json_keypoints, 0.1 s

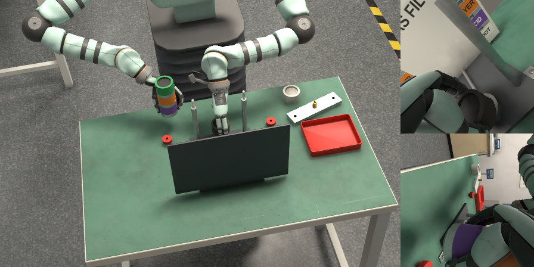R 364 -150 92, 61 4 -79, 0 100 6, 49, tips 12 7 105, 18 69 105, 3 68 105. L 462 -4 78, 0 0 -100, -100 0 0, 49, tips 13 -8 105, 18 -69 105, 3 -69 105. Base. Camera 1727 -168 1479, -66 5 -75, 17 98 -8
{"right": {"points": [290.8, -154.6, 187.3, 363.9, -183.8, 90.5, 364.2, -115.3, 94.4], "thumb": [12.2, 7.2, 104.5], "index": [17.8, 68.6, 105.2], "middle": [3.4, 68.3, 105.0]}, "left": {"points": [461.8, -3.8, 198.1, 427.8, -3.7, 77.9, 496.8, -4.0, 78.2], "thumb": [13.1, -7.9, 104.6], "index": [17.7, -69.5, 105.2], "middle": [2.9, -69.4, 104.9]}, "base": [0.0, 0.0, 0.000]}

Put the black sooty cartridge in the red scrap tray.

{"right": {"points": [290.0, -154.3, 188.3, 363.2, -176.2, 92.0, 363.4, -122.5, 94.9], "thumb": [13.0, 30.2, 101.5], "index": [17.1, 53.3, 103.2], "middle": [3.7, 59.9, 103.2]}, "left": {"points": [418.8, 1.3, 199.3, 391.8, 1.7, 79.2, 446.1, 1.4, 79.3], "thumb": [14.0, -29.4, 101.5], "index": [17.1, -55.5, 103.3], "middle": [3.3, -60.5, 103.1]}, "base": [0.0, -0.1, 0.000]}
